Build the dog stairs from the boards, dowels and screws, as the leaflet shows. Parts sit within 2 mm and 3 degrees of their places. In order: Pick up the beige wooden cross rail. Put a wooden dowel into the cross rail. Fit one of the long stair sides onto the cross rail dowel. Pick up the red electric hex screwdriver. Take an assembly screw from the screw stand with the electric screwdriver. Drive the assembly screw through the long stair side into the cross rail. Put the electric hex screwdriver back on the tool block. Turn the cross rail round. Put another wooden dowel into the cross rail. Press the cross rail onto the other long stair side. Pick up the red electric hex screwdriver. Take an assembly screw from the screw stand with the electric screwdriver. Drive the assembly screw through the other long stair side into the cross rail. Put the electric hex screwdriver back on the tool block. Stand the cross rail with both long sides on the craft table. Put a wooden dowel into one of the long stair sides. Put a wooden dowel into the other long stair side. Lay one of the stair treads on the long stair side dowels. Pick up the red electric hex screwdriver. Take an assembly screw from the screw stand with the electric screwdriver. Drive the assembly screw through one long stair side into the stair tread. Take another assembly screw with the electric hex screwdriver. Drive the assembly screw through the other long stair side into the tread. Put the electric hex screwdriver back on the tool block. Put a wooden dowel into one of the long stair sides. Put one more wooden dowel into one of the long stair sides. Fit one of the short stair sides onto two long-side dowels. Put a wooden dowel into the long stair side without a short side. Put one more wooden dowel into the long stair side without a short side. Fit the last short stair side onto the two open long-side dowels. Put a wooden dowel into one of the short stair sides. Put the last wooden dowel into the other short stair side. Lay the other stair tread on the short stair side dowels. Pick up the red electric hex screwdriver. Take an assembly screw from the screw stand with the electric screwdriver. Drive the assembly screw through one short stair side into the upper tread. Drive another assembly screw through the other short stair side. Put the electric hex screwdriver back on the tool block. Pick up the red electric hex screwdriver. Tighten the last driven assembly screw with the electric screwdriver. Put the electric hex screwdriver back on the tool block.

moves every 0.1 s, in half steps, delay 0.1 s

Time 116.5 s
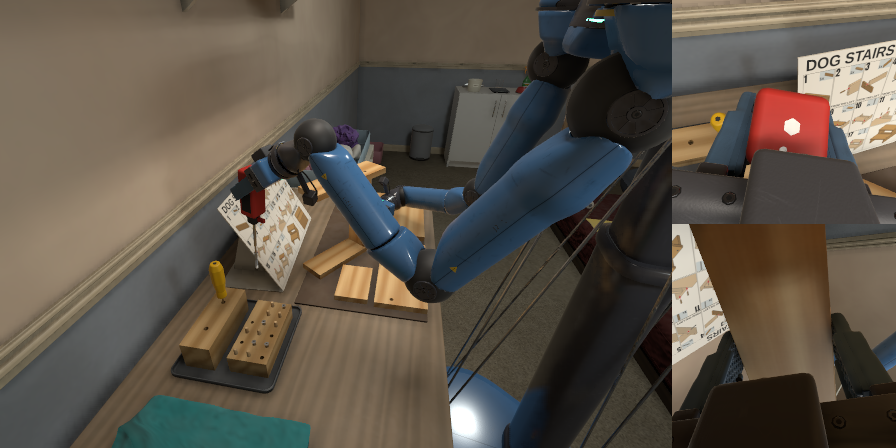C531 R519641490427502431569500427072e606608471 L452577425430557543555504584046e543599374

L533438582502524508500
L534440581503524507500
L538442579501522506500
L544444579501522506500
L548444577503522505500
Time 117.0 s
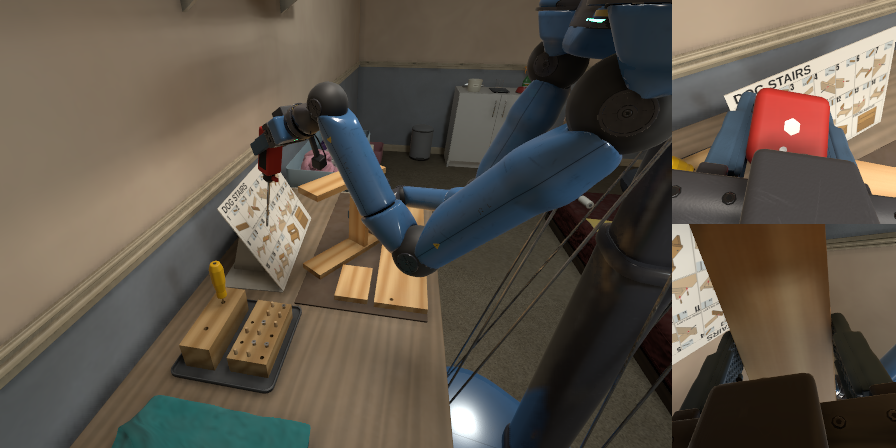C531 R519641490427502431569500427072e606608471 L460563446436553556569507572046e539593383

L553446574502522504500
L557448573501524502500
L563452572500524500500
L566454568500522500500
L571458566497524499500
